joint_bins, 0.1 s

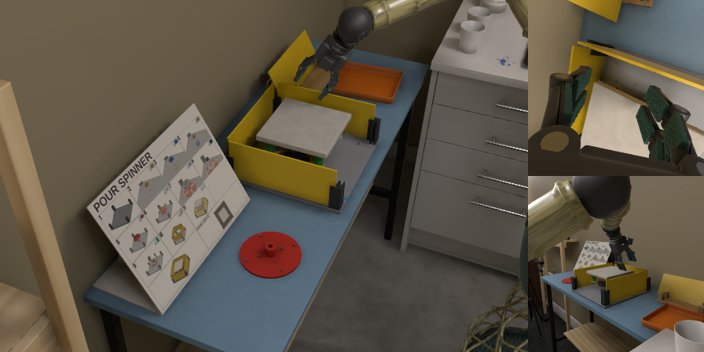R joints 131 42 58 104 -87 -67 -29, 822 -197 171, 47 -3 -88, -88 4 -47, 72. Torso joints 460. Base. Camera 331 1327 1173, 30 -71 -64, -92 -38 -1

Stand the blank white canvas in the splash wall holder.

132 129 125 145 100 132 153 95 128 128 128 128
